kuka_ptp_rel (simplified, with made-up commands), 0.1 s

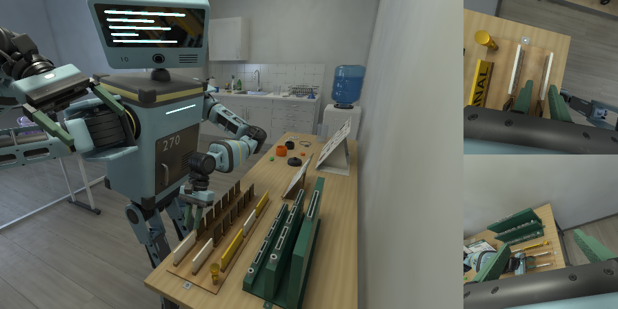R joints 113 116 -41 138 121 -85 -141, 222 -402 519, 74 18 -64, 1 -97 -25, 110. L joints 78 -3 -94 104 -119 70 18, 254 -176 119, -1 -39 -92, -100 1 1, 28. Torso joints 505. Base. Camera 660 -675 632, -42 82 -38, 89 45 -1

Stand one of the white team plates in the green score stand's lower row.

R: PTP_REL {A1 -0.06, A2 -0.09, A3 0.08, A4 0.03, A5 -0.03, A6 -0.01, A7 0.11}
L: PTP_REL {A1 -1.37, A2 -0.98, A3 -1.25, A4 -1.79, A5 -1.38, A6 -1.11, A7 -0.07}
